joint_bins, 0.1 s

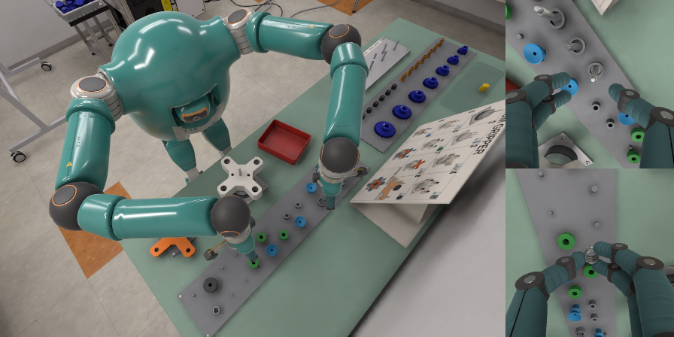R joints 115 52 -74 81 -85 92 50, 585 -121 87, 0 0 -100, -100 -10 0, 7, tips 0 -13 145, 12 13 147, -12 10 147. L joints 126 49 -94 74 -75 91 16, 595 152 94, -5 14 -99, 84 -53 -12, 43, tips 0 30 145, 12 -30 147, -12 -29 147. Torso joints 374. Base. Camera 745 -158 756, -43 25 -87, 57 82 -5

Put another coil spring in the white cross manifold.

134 126 126 138 132 127 140 0 128 128 128 128 128 128 128 128 128 128 128 128 128 128 128 128 88 128 128 128 128 128 128 128 128 128 127 128 128 128
